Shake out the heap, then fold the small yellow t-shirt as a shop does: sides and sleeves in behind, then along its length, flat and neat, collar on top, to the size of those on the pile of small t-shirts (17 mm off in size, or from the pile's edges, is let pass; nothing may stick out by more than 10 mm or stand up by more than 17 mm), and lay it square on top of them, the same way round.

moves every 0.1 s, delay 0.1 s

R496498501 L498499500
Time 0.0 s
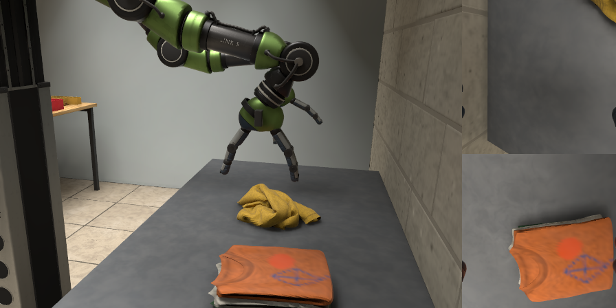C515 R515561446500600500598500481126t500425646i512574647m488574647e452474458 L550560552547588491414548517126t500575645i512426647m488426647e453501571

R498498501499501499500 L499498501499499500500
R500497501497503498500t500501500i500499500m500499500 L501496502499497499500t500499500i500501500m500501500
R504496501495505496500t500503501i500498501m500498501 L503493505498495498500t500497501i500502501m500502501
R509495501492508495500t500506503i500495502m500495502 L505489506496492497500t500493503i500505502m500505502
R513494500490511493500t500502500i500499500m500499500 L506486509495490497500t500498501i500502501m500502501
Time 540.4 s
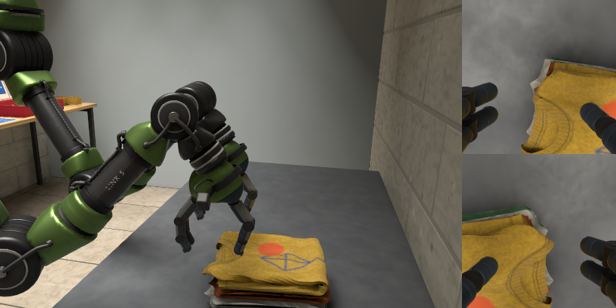C515 R493581405495600506401495512074t500454645i512545647m488545647e412580391 L496581438494600495599506491074t500546645i512455646m488455647e420580468

R510498499i500502500m500502500 L510498499i500498500
L506499500
hold
hold
hold
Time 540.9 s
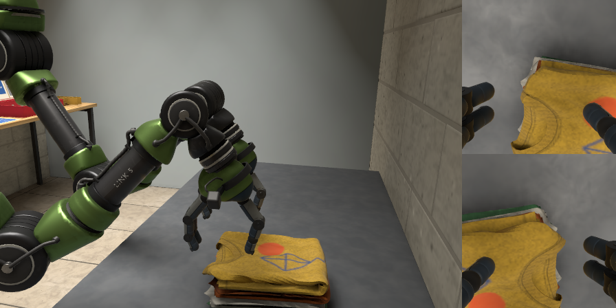C515 R497581405495600506401495512078t500452645i512547647m488547647e415578391 L500581438494600495599505491079t500548645i512453646m488453647e423578468

R499499500
L499499500
Rt500498500i500502500m500502500 Lt500502500i500498500m500499500
R502498500 L502498500
R505497500t500496500i500504500m500504500 L505497499t500504500i500496500m500497500
R511496500t500497500 L511496499t500503500i500497500m500497500
R515495500t500497500i500504500m500504500 L515495498t500503500i500496500m500496500
R520493500t500496500i500504500m500504500 L520494498t500504500i500496500m500495500
R524492500t500496500i500504500m500504500 L523492498i500496500
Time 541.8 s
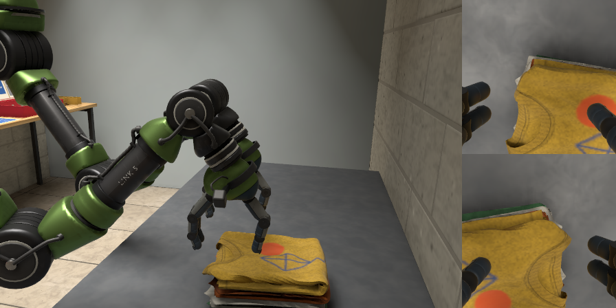C515 R500580405495600506401495512086t500448645i512551647m488551647e417576391 L503580438494600495599506491086t500552645i512449647m488449647e425576467

R526492500t500495500i500505500m500505500 L525492498t500505500i500495500m500495500
R526492500 L526491498
R526491500t500494500i500506500m500506500 L526491498t500506500i500494500m500494500
R526491500t500496500i500504500m500504500 L526491498t500504500i500496500m500496500
R525491500t500495500i500505500m500505500 L525492498t500505500i500495500m500495500
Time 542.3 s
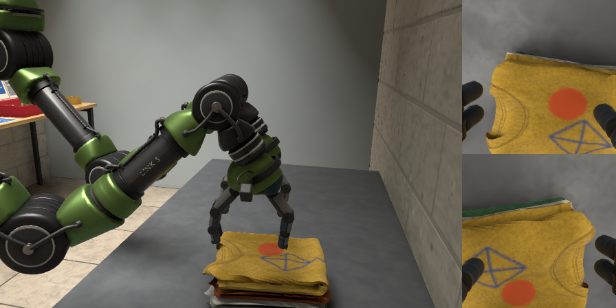C515 R510577405495600506401494512099t500441645i512558647m488558647e424569392 L513577437494600495599506491099t500559646i512442647m488442647e432570466

R522492500t500496500i500504500m500504500 L522493498t500504500i500496500m500496500
R518494500t500496500 L517494498t500504500m500496500
R512495500t500498500i500502500m500502500 L513495498t500502500i500498500
R507496500 L507497499
R503498500
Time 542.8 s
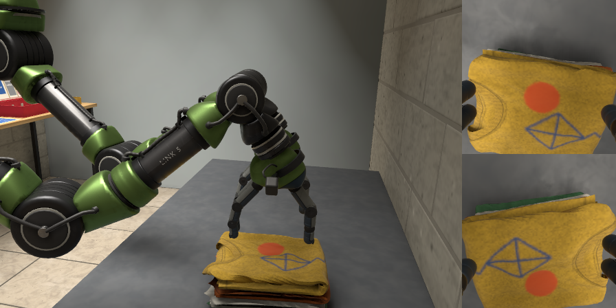C515 R519575405495600506401494512112t500435645i512564647m488564647e431562392 L522575436494600495599506491112t500565646i512436647m488436647e438563465

hold
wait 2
R498499500i500501500m500501500
R497499501t500504501i500498500m500498500
R495500502t500503500
R493501503499500499500t500502500i500499500m500499500
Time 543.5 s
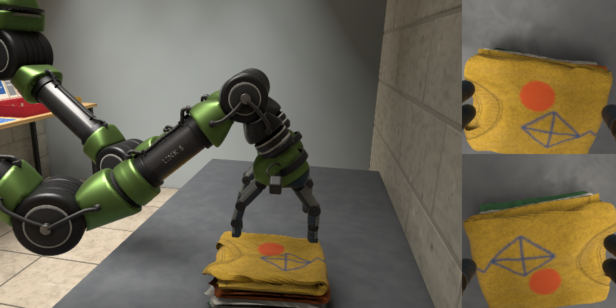C515 R519575405495600506401495512111t500435646i512564647m488564647e431562392 L522575436494600495599505491112t500565646i512436647m488436647e438563465

R492503503t500505501i500496501m500496501
R491504503498500498500t500504500i500496500m500496500
R491506503
R492508503498500498500t500502499i500494499m500494499
R492510503t500503499i500497499m500497499
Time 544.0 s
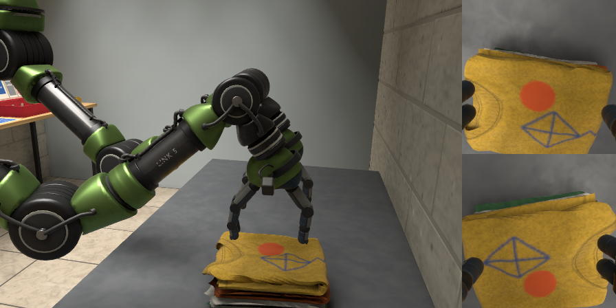C515 R517576406497600504401496512100t500442646i512559647m488559647e428565393 L522575436494600495599505491112t500565646i512436647m488436647e438563465

R493512503498500499500t500508500i500493500m500493500
R494512502498500499500t500505500i500495500m500495500
R495513502498500499500t500505500i500495500m500495500
R496514501498500498500t500505500i500495500m500495500
R497514501t500505500i500495500m500495500
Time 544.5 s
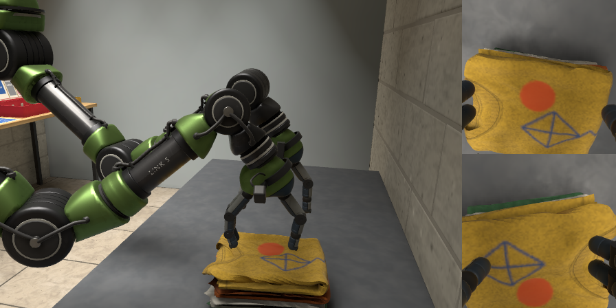C515 R515581407498600502401498512085t500448645i512551647m488551647e425569394 L522575436494600495599505491112t500565646i512436647m488436647e438563465

R497517501t500501500i500499500m500499500
R498519501t500504500i500497500m500497500
R499520500t500502500
R499519500t500504500i500497500m500497500
R499516500t500501500i500499500m500499500
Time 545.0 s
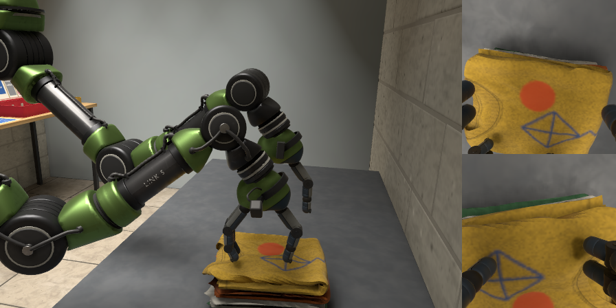C515 R514587407500600500401500512075t500454645i512546647m488546647e422572394 L522575436494600495599505491112t500565646i512436647m488436647e438563465

R499512500i500499500
R499507500t500499500
hold
R499501499
R499500498500499500500
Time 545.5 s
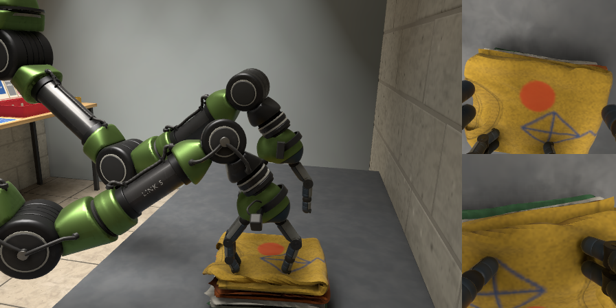C515 R514592407500600500401500512073t500455645i512545647m488545647e420573393 L522575436494600495599505491112t500565646i512436647m488436647e438563465

hold
R499500498
R500499498
R500499497500499500500
hold
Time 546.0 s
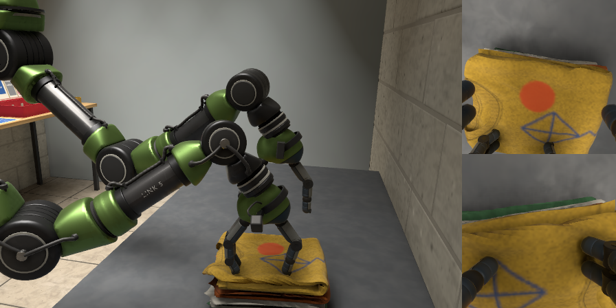C515 R514592407500600500401500511073t500455645i512545647m488545647e420574393 L522575436494600495599505491112t500565646i512436647m488436647e438563465

R499499497
hold
hold
R499497499
R499494500t500499500i500501500 Lt500499500
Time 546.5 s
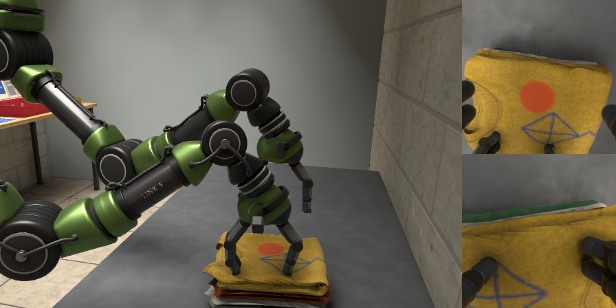C515 R514592406500600500401500511073t500455645i512545647m488545647e420573392 L522575436494600495599505491112t500565646i512436647m488436647e438563465

R499490500
R499486500t500496500i500503500m500503500 Lt500498500i500502500m500502500
R499483500i500503500 L497499500t500497500
R499480500t500496500i500504500m500504500 L496500500i500502500
R497479499t500496500i500504500m500504500 L493501501t500498500
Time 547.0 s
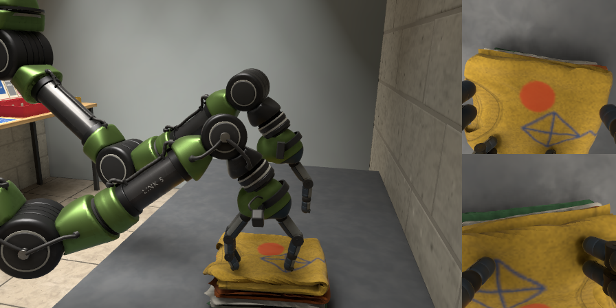C515 R514588406500600500401500511079t500451646i512547647m488547647e422572393 L522575436494600495599505491108t500562646i512438647m488438647e438563465

R496480499i500504500m500504500 L491502501t500494501i500505501m500504501
R495481499500501500500t500495500i500505500m500505500 L489502501t500499500i500501500m500499500
R495481499m500504500 L487502501t500496500i500503500m500502500
R495483499t500495500i500505500m500505500 L486503501t500501499m500501499
R495485498t500496500i500504500m500504500 L486504501t500500499m500503499
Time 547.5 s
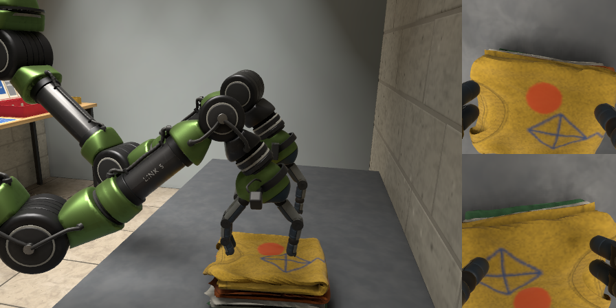C515 R513582405500600501401500511090t500446646i512553647m488553647e423571393 L519575436494600495599505491102t500559646i512441647m488439647e436565465

R495489498m500503500 L488503501t500499500m500499500
R496491498i500502500m500502500 L490502501t500500501m500502500
L493501501t500501500
R498497500 Lt500501500m500502500
hold
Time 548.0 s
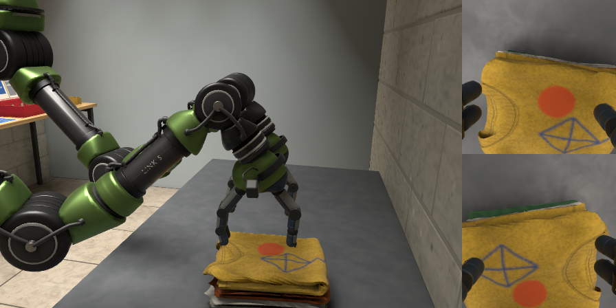C515 R512577405500600501401500511098t500442646i512557647m488557647e424570393 L515577437494600495599505491100t500559646i512442647m488442647e433569466

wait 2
R499501501t500504500i500497500m500497500
R499502502t500503500
R498505503i500498500m500498500
R498507504t500506500i500495500m500495500
R499510504t500505500
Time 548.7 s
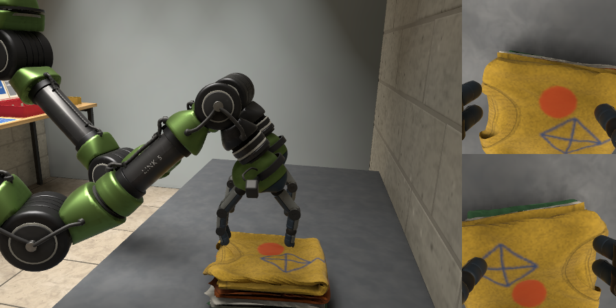C515 R512578405500600500401500511093t500445646i512555647m488555647e424570393 L515577437494600495599505491100t500559646i512442647m488442647e433569466

R499511504t500505500i500496500m500496500
R499513504t500505500i500495500m500495500
R499514504t500505500
R499516503i500495500m500495500
R499518502i500499500m500499500
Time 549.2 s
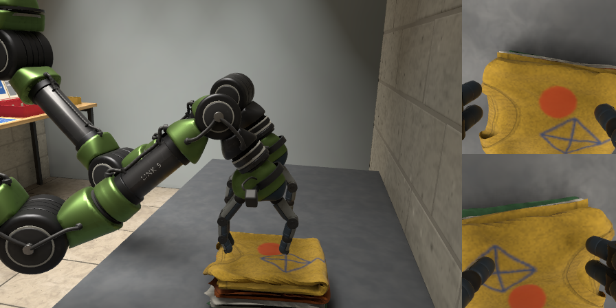C515 R512583407500600501401500511078t500453646i512548647m488548647e422571394 L515577437494600495599505491100t500559646i512442647m488442647e433569466

R499520502t500506500i500496500m500496500
R499520501t500502500i500499500m500499500
R499519501t500505500i500496500m500496500
R499515500t500498500i500499500m500499500
R499512500t500497500
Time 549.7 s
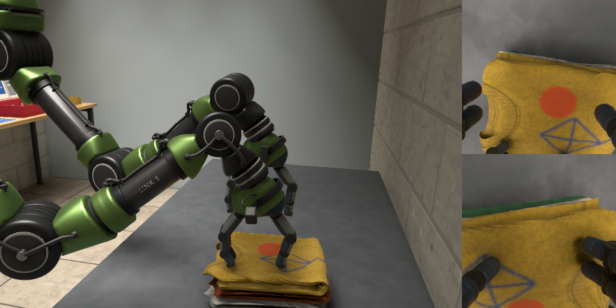C515 R512590407500600500401500511070t500457646i512545647m488544647e419574393 L515577437494600495599505491100t500559646i512442647m488442647e433569466

Rm500501500
hold
R500501499
hold
R500500498
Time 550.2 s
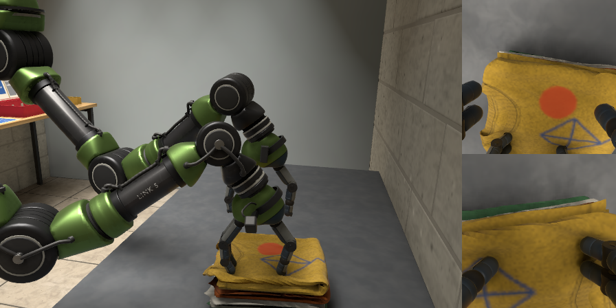C515 R512593407500600500401500511072t500455646i512544647m488544647e418575393 L515577437494600495599505491100t500559646i512442647m488442647e433569466

R501499498
R501499498
R501499498500499500500t500499500
R501499498
R501500498
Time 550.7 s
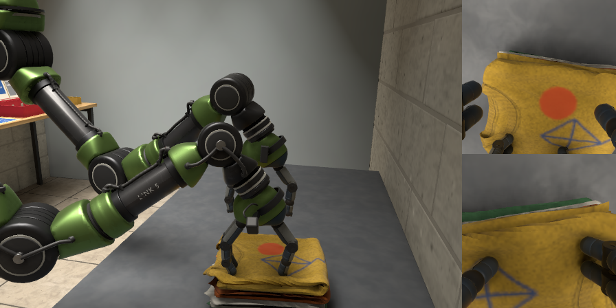C515 R513593407500600500401500511072t500455646i512544647m488544647e419575393 L515577437494600495599505491100t500559646i512442647m488442647e433569466

R501500498
R501500497500499499500
hold
R500499498
R500499498
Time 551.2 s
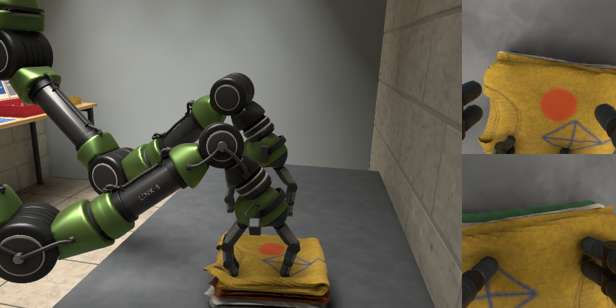C515 R513593406500600501401500510072t500455646i512544647m488545647e419575392 L515577437494600495599505491100t500559646i512442647m488442647e433569466

hold
hold
hold
R500497500
R500494500t500498500i500501500m500501500
R499490500
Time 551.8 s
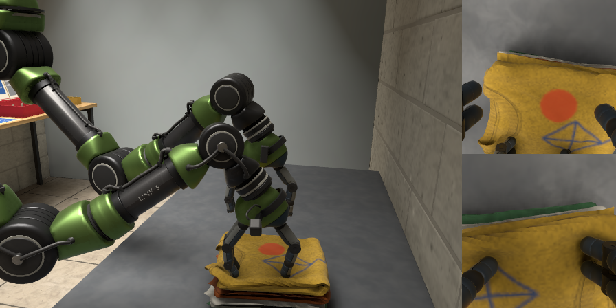C515 R514593405500600501400500510072t500455646i512544647m488545647e419574392 L515577437494600495599505491100t500559646i512442647m488442647e433569466

R499486500t500495500i500504500m500503500
R498482500t500497500m500503500
R498480500t500497500i500505500m500504500
R498479500500501500500t500497500i500505500m500504500
R497479499t500496500i500505500m500505500
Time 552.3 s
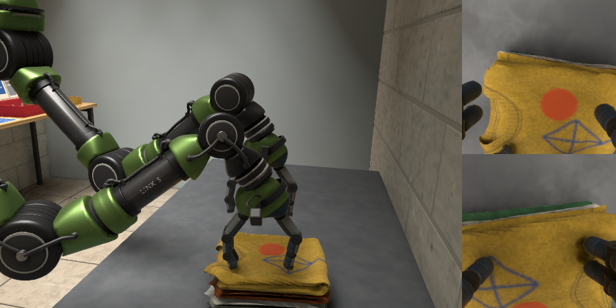C515 R514588405500600500400500510080t500450646i512548647m488548647e421573392 L515577437494600495599505491100t500559646i512442647m488442647e433569466

R497479499t500495500i500505500m500505500
R496480499499501501500t500496500i500504500m500504500
R496482499t500496500i500504500m500505500
R496484499500501500500t500496500i500504500m500504500
R496487499500501500500
